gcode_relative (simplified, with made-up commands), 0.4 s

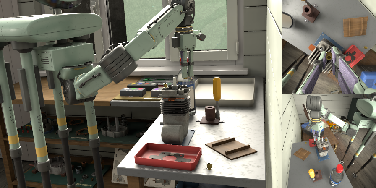R 581 245 266, 1 0 -100, 86 -50 1, 12. Base. Camera 1313 -813 536, -65 71 -26, 75 66 -8

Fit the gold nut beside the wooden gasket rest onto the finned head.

G91 G1 X-16.5 Y12.6 Z-17.8 A0.0 B0.3 C12.4 S8.5
